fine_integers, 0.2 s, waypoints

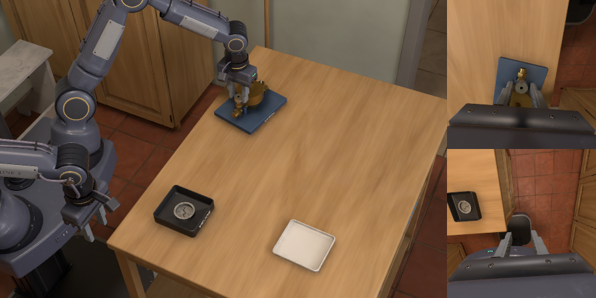R 364 -129 238, 0 0 -100, 0 -100 0, 40. L 395 527 100, 0 0 -100, -100 9 0, 36. Base. Camera 1070 -698 1408, -35 57 -74, 89 46 -6
36428,-12864,23828,-31404,-13,-49,4001,39550,52695,9965,21227,-23148,20,3606,0,0,0

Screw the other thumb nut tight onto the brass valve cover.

36428,-12862,23827,-31404,-13,-49,4001,39558,52691,9969,21266,-23119,29,3606,-2,-2,3
